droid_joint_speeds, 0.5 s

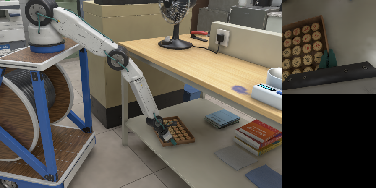R joints -11 116 41 -36 -17 22, 922 146 241, 55 28 -79, 46 -89 0, 5. Camera 986 -1183 1185, -19 89 -42, 98 22 2

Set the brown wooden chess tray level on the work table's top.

[0.04, -0.08, 0.13, -0.09, -0.07, 0.07, 1.00]
